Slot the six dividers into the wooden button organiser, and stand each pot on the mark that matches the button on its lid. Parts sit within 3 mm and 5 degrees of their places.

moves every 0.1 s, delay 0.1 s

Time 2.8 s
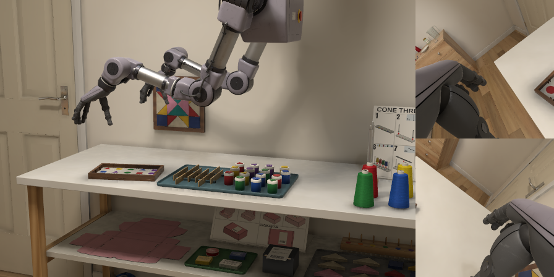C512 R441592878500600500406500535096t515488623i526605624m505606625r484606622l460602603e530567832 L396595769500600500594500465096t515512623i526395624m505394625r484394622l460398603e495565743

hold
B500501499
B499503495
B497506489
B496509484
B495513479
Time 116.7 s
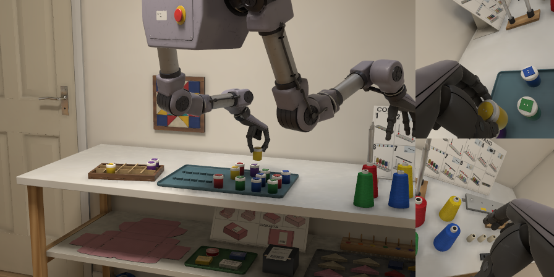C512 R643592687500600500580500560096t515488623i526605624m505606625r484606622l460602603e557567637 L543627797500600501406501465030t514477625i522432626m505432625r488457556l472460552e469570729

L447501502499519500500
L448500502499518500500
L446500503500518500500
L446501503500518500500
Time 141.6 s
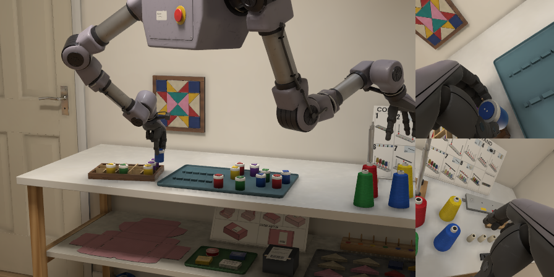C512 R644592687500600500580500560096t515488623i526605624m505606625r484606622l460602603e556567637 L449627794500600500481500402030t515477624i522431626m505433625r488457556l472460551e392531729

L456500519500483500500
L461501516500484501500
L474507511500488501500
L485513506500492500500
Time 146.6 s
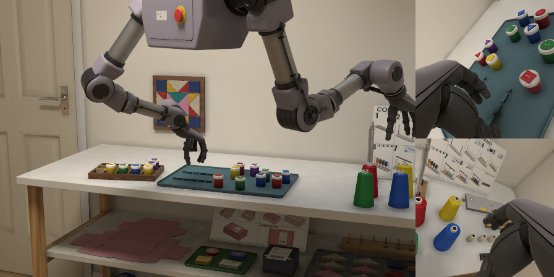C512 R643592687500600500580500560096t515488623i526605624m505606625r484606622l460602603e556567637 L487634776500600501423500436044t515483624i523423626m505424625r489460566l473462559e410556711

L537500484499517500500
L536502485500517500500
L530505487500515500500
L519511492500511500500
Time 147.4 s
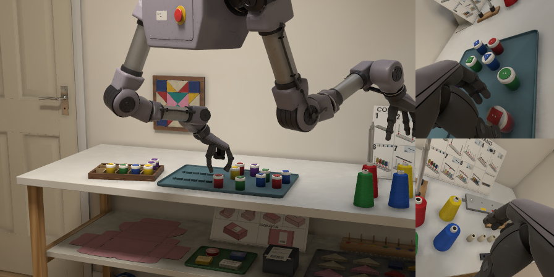C512 R643592687500600500580500560096t515488623i526605624m505606625r484606622l460602603e556567637 L508639768500600501406500467044t515483624i523423626m505424625r489460566l473462559e429567707

L499508500499502500500
L499515500499503500500
L500515501500502500500
L500512500
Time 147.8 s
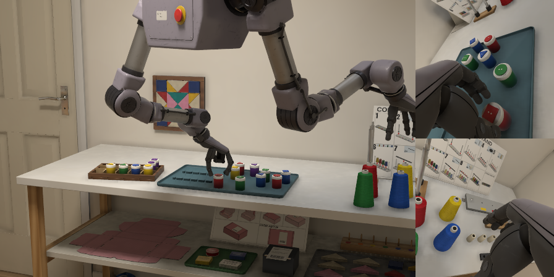C512 R644592688500600500580500560096t515488623i526605624m505606625r484606622l460602603e556567637 L507643768500600500405500470044t515483624i523423626m505424625r489460566l473462559e430568708

L500507500
hold
hold
Lt500498500i500503500m500501500
Lt500495500i499506500m500505500
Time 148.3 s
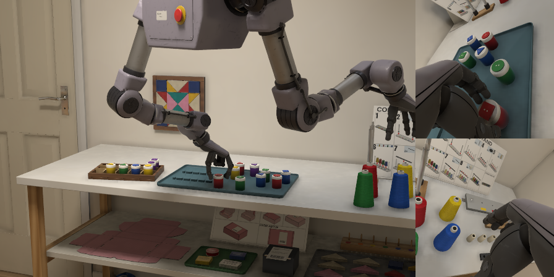C512 R643592687500600500580500560096t515488623i526605624m505606625r484606622l460602603e556567637 L507646768500600500405500470044t515483624i523424626m505424625r489460566l473462559e431568708

Lt500495500i499506500
Lt500495500i499507500m500505500
Lt500496500i499507500m500505500
Lt500501500i500502499m500505500
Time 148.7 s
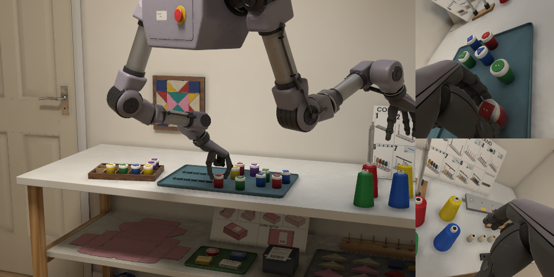C512 R643592687500600500580500560096t515488623i526605624m505606625r484606622l460602603e556567637 L507646768500600500405500470033t515478625i523430626m505429625r489460566l473462559e431568708

Lm500505500
Li500500499m500505500
Lt500494499i500504500m500500499
Lt501488498i499506499m500501499r500500498l500500499
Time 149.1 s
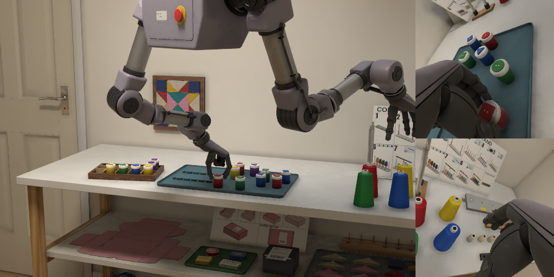C512 R643592687500600500580500560096t515488623i526605624m505606625r484606622l460602603e556567637 L507646768500600500405500470033t515481625i522431625m505434626r489460566l473462559e431568708

L500498500r500500497l500500497
L500488500m500503499
L500476500r500500497l500500498
L500468500i499506499r500500497l500500498
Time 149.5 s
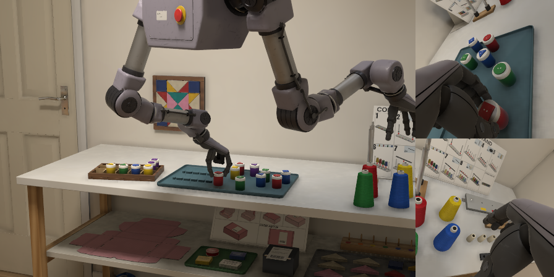C512 R644592687500600500580500560096t515488623i526605624m505606625r484606622l460602603e556567637 L507642768500600500405500470031t515478624i522432625m505433625r489460563l473462556e430568708

L499465501500498500500l500500498
L493472504500491500500r500499497l500500498
L486482508500486500500t501489498i499507498m500504498l500499498
L481490512500484500500t501488498i499508498r500499497l500499498
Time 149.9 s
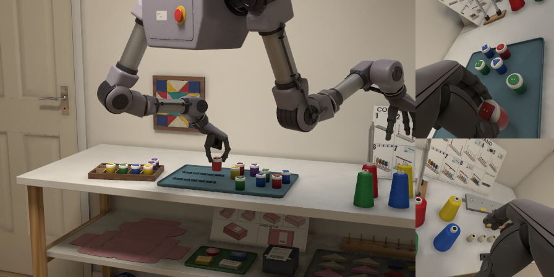C512 R644592687500600500580500560096t515488623i526605624m505606625r484606622l460602603e556567637 L505629769500600500408500461031t515478624i522432626m505433625r488459559l473462554e424565709

L477496515500482500500m500505499l500499498
L475499515500481500500m500504499r500499498
L475500514500482500500l500499499
L475500515500482500500r500499499l500499499
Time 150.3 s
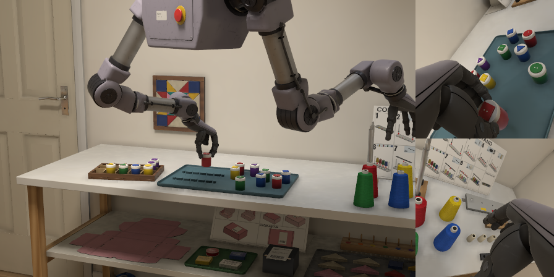C512 R643592687500600500580500560096t515488623i526605624m505606625r484606622l460602603e556567637 L495627775500600499422500438030t515478624i522432625m505433625r488458556l473461552e416560710

L475500516501482500500
L475500515501482500500
L475501514500482500500
L475500515500482500500
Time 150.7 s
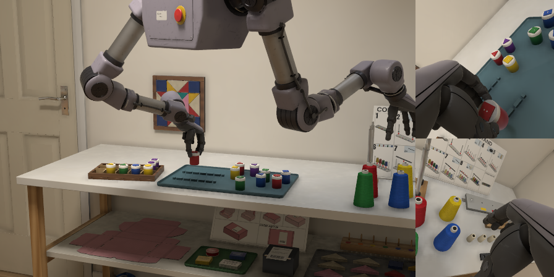C512 R643592687500600500580500560096t515488623i526605624m505606625r484606622l460602603e556567637 L484627782500600500441500419030t515478624i522432625m505433625r488457556l472460551e409555713

L475500515500482501500
L475500515500481501500
L475500515500482500500
L475500515501482500500
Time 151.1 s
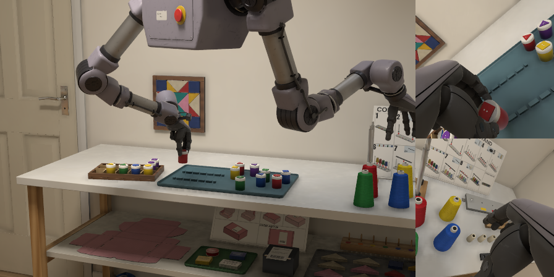C512 R644592687500600500580500560096t515488623i526605624m505606625r484606622l460602603e556567637 L473627788500600500466500406030t515478624i522432625m505433625r488457556l472460551e404550717

L476500515501482500500
L476501515500482500500
L475500515500482501500
L475500515500482501500
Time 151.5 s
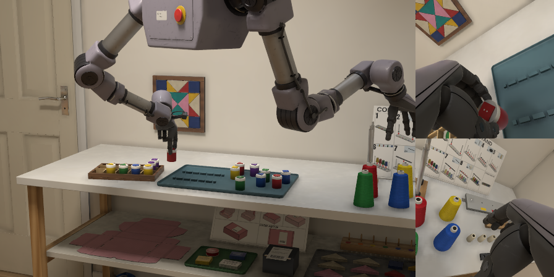C512 R643592687500600500580500560096t515488623i526605624m505606625r484606622l460602603e556567637 L462627795500600500493500400030t515478624i522432625m505433625r488457556l472460551e401546723

L475500515500482500500
L475500515500482500500
L475500515500482500500
L476500515500482500500
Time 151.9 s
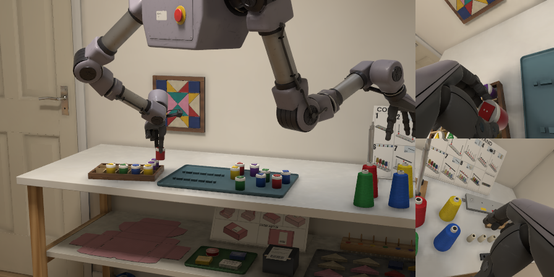C512 R643592687500600500580500560096t515488623i526605624m505606625r484606622l460602603e556567637 L451627802501600500521500402030t515478624i522432625m505433625r488457556l472460551e400542728

L476499515500482501500
L476499515500482501500
L475500515500482501500
L474500515500482500500
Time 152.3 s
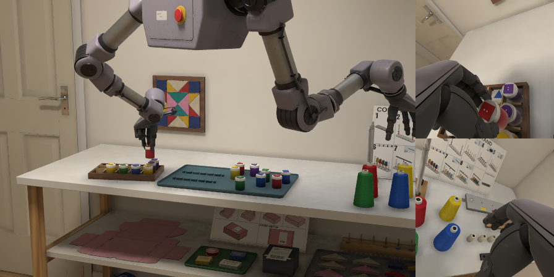C512 R643592687500600500580500560096t515488623i526605624m505606625r484606622l460602603e556567637 L440627809500600500547500412030t515478624i522432625m505433625r488457556l472460551e400539734

L476501514500483500500
L482507511500486501500
L489512507500489501500
L495509502
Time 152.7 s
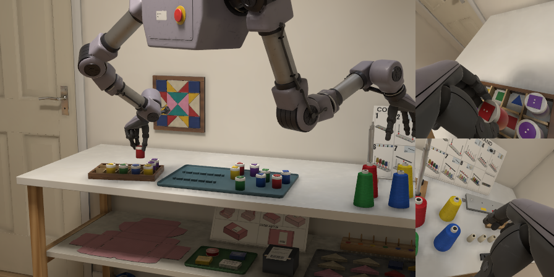C512 R643592688500600500580500560096t515488623i526605624m505606625r484606622l460602603e556567637 L430629814500600500567500425030t515478624i522432625m505433625r488457556l472460551e402539739

hold
hold
hold
L499511500500499500500
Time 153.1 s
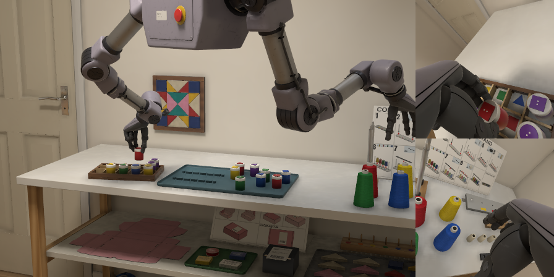C512 R643592687500600500580500560096t515488623i526605624m505606625r484606622l460602603e556567637 L430631815500600500568500427030t515478624i522432625m505433625r488457556l472460551e404542738

L498521500500498500500
L500525500501498500500
L500524500501498500500
L500520500
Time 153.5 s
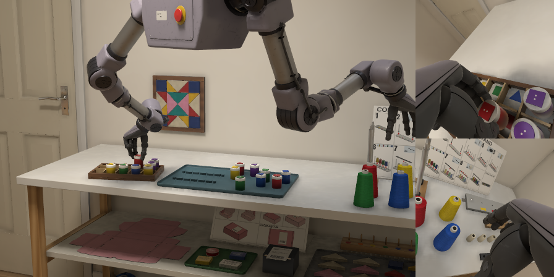C512 R643592687500600500580500560096t515488623i526605624m505606625r484606622l460602603e556567637 L429640815500600500570500429030t515478624i522432625m505433625r488457556l472460551e410549735

L501513500
L500507500
hold
hold
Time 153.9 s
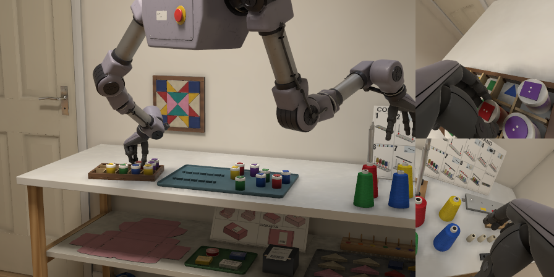C512 R644592687500600500580500560096t515488623i526605624m505606625r484606622l460602603e556567637 L429645815500600500571500429030t514478624i522432625m505433625r488457556l472460551e415554733

hold
Lt502491498i499506498m500503499
Lt501497500i500502500m500501500
Lt500501500i500499500m500499500
hold
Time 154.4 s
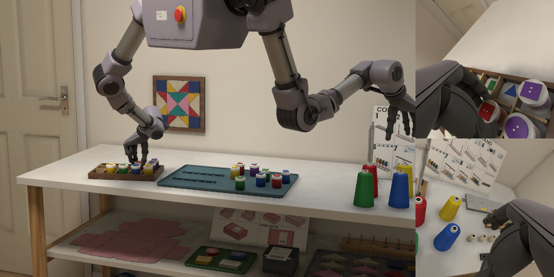C512 R643592687500600500580500560096t515488623i526605624m505606625r484606622l460602603e556567637 L429645815500600500571500429031t515479624i522432625m505433625r488457556l472460551e415554733

Li500499500m500499500
Lt500501500i500499500m500499500
Lt500503500i500497500m500497500
Lt500506500i501493500m500493500r500501503l500501502
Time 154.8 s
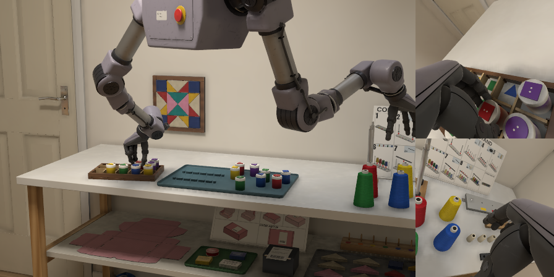C512 R643592687500600500580500560096t515488623i526605624m505606625r484606622l460602603e556567637 L429645815500600500571500429034t515480625i522430626m505432625r488457556l472460551e415554733

Lt500504500m500493500r500501505l500501504
Lt500501500r500501505l500501504
Lt500498500r500501506l500501505
Lr500501505l500501504
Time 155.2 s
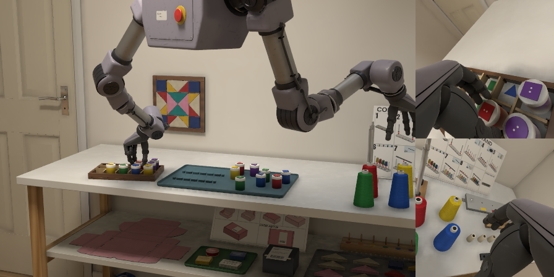C512 R643592687500600500580500560096t515488623i526605624m505606625r484606622l460602603e556567637 L429645815500600500571500429045t515485625i523424626m505424625r488458560l473461554e415554733

L500498500r500501504l500501504
L500488500
L501478500500501500500
L508476496499507500500
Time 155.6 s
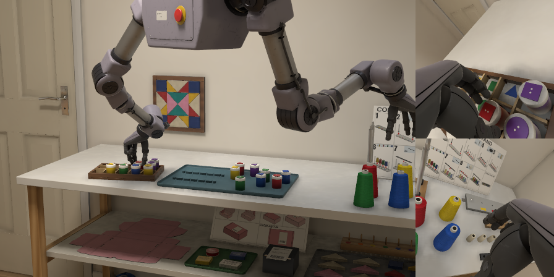C512 R644592687500600500580500560096t515488623i526605624m505606625r484606622l460602603e556567637 L429642815500600501571500429044t515483625i523423626m505424625r489460565l473462559e413552734

L517481490499513500500
L526489485500516500500
L533495482500518500500
L535498480500518500500
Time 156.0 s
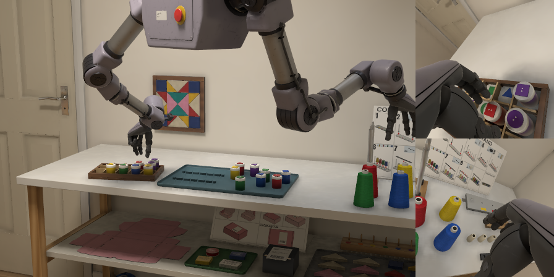C512 R643592688500600500580500560096t515488623i526605624m505606625r484606622l460602603e556567637 L436634811500600500558500419044t515483625i523423626m505424625r489460566l473463560e406547733

L534500481500518499500
L535501481500519499500
L535500480500518500500
L535500481500518500500
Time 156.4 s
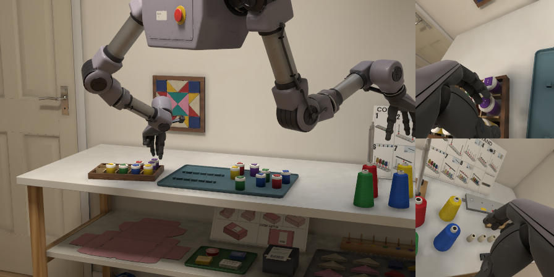C512 R643592688500600500580500560096t515488623i526605624m505606625r484606622l460602603e556567637 L452634802500600500533500406044t515483625i523423626m505424625r489460566l473463560e408551724

L535500481499518499500
L535500481499518499500
L535500481500519500500
L534501480500519500500
